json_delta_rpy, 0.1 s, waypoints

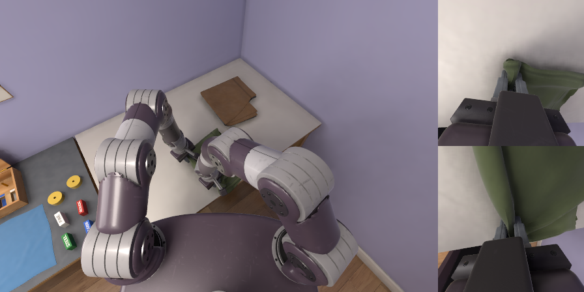R 364 17 798, 14 -14 -98, 70 -69 20, 18. L 486 144 799, 14 -14 -98, 70 -68 19, 18. Base. Head 0 58. Camera 10 2 1664, 53 0 -85, 0 -100 0

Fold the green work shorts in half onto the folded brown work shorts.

{"right": {"position": {"x": 0.6, "y": -1.8, "z": -2.6}, "rotation": {"roll": -0.1, "pitch": 0.2, "yaw": 0.0}, "grip": 0.09}, "left": {"position": {"x": 0.7, "y": -0.3, "z": -2.0}, "rotation": {"roll": 0.1, "pitch": 0.0, "yaw": 0.1}, "grip": 0.07}, "base": {"forward": -0.1, "left": 0.2, "turn_left": -0.1}, "head": {"pan": -0.3, "tilt": 0.2}}
